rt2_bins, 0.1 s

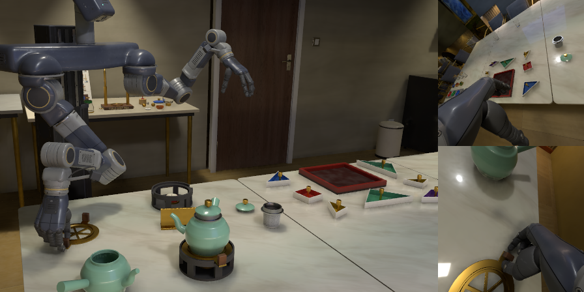R 333 -347 22, -20 32 -93, 48 -80 -37, 12, tips 15 27 124, 16 66 126, 6 44 74, -10 40 65, -22 39 59. L 334 490 334, 0 0 -100, -100 0 0, 96, tips 15 12 123, 21 -106 124, 4 -106 125, -13 -107 122, -28 -104 102. Base. Camera 1258 -1009 606, -53 80 -27, 83 56 3

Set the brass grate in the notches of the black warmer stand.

0 128 128 128 128 128 128 217 128 128 128 127 128 128 128 128 128 128 128 128 128 128 128 128 128 128 128 128 128 0 128 128 128 128 128 128 128 128 128 128 128 128 128 128 128 128 128 128
